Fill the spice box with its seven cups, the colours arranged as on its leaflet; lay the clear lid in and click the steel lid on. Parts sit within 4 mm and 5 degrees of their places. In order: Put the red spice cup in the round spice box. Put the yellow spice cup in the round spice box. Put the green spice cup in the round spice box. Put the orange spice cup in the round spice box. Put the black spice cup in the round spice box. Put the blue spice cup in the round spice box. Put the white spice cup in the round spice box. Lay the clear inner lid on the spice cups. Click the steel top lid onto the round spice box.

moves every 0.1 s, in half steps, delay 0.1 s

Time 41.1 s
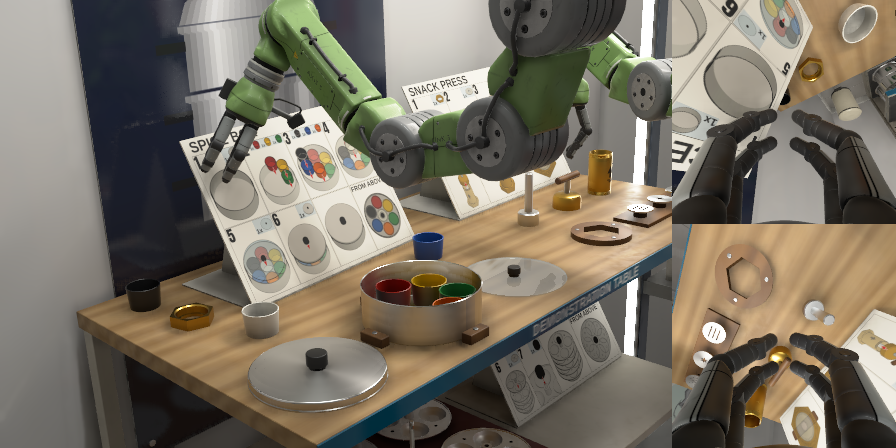C519 R608602662500600500403500525012t518486646i518514647m482514646r482486646e631561592 L447580581449586494508497400015t518516646i518484646m482484646r482515646e525566535

L384488463503510504500
L398526467503510504500
L416564475504508502500
L444598482504506502500
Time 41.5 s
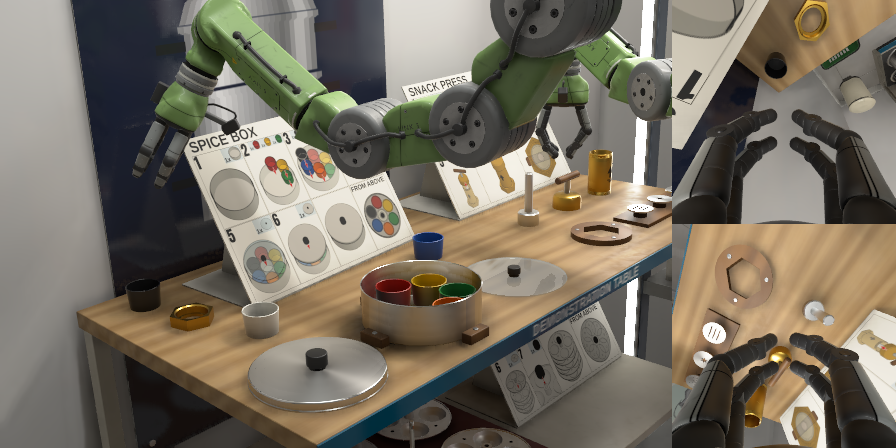C519 R608602662500600500403500525012t518486646i518514647m482514646r482486646e631561592 L420584573448586499500499400015t518516646i518484646m482484646r482515646e509562531

L472614490503504504500
L489616494
L495606497
L496586498502502501500
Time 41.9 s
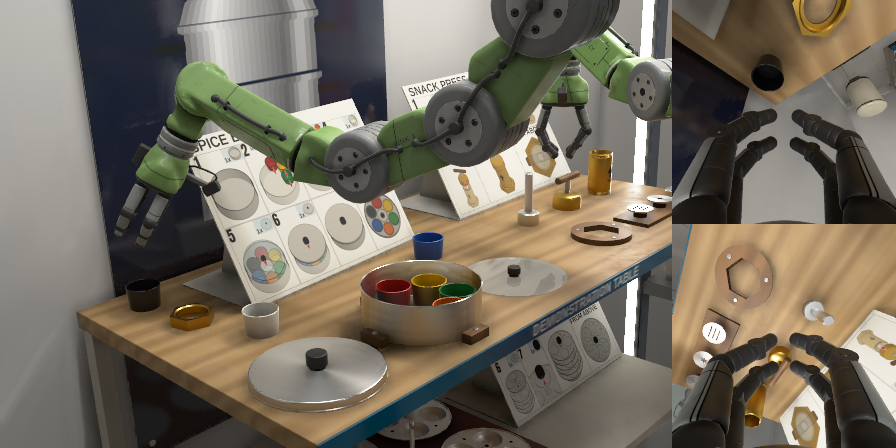C519 R608602662500600500403500525012t518486646i518514647m482514646r482486646e631561592 L415608571448585500499499400015t518516646i518484646m482484646r482515646e510569528

L501562498
L503536499
L504514500
hold
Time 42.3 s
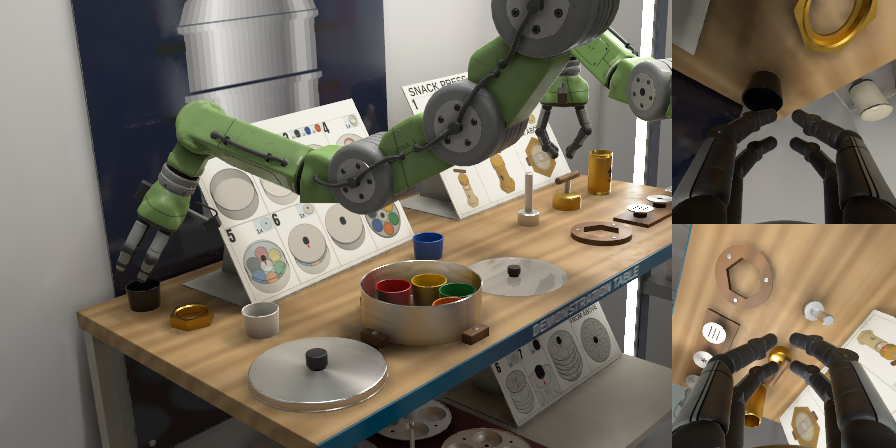C519 R608602662500600500403500525012t518486646i518514647m482514646r482486646e631561592 L414617571448585501498500400015t518516646i518484646m482484646r482515646e511572527

L504498500
L503498499
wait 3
L504498500
hold
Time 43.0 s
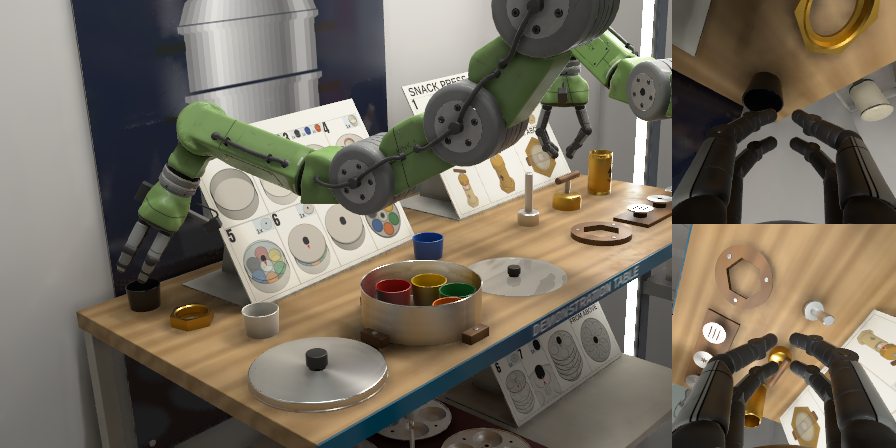C519 R608602662500600500403500525012t518486646i518514647m482514646r482486646e631561592 L415617571447585501498500400015t518516646i518484646m482484646r482515646e511572527

L504496500
hold
hold
hold
